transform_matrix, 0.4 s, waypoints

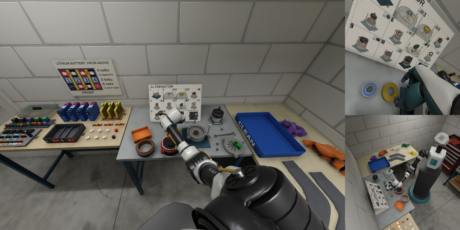R 546 -464 70, 1 -1 -100, 57 -82 2, 28, tips 15 17 125, 15 75 126, 6 44 74, -10 40 66, -22 39 59. Base. Head -37 41. Camera 60 -55 733, 60 -45 -66, -60 -80 0
matrix: 0.821 0.571 0.014 0.546 0.571 -0.821 -0.014 -0.464 0.003 0.020 -1.000 0.070; gripper: 0.028; thumb: 0.015 0.017 0.125; index: 0.015 0.075 0.126; middle: 0.006 0.044 0.074; ring: -0.010 0.040 0.066; little: -0.022 0.039 0.059
base: 0.000 0.000 0.000
head: -0.647 0.722

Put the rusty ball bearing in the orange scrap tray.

matrix: 0.818 0.573 0.041 0.511 0.575 -0.817 -0.054 -0.487 0.002 0.067 -0.998 0.140; gripper: 0.013; thumb: 0.015 0.024 0.124; index: 0.015 0.064 0.125; middle: 0.006 0.043 0.074; little: -0.021 0.039 0.059
